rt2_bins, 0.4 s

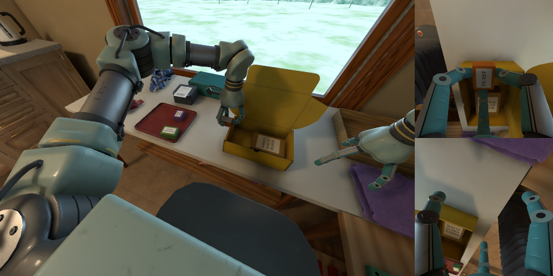R 470 -275 149, 12 7 -99, -98 15 -11, 142, tips 0 -82 147, 71 41 147, -70 41 147. L 538 121 131, 0 0 -100, 86 51 0, 39, tips 0 29 146, 25 -15 146, -21 -13 145. Base. Head 23 49. Camera 98 30 521, 61 26 -75, 39 -92 0

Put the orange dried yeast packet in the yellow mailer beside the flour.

0 128 128 128 128 128 128 0 128 128 128 128 128 128 128 128 128 134 96 68 128 128 128 212 128 128 128 128 128 128 128 128 128 128 128 128 128 128
